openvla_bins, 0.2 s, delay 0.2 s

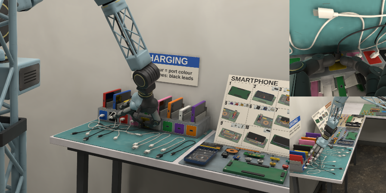R -6 117 1770, -4 72 69, -90 -33 28, 9, tips 0 -18 158, 30 124 158, 0 15 160, -30 125 157. Camera 495, 5 -98 -20

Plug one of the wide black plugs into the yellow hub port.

128 128 126 128 128 128 0 128 129 127 128 123 131 128 127 127 128 126 129
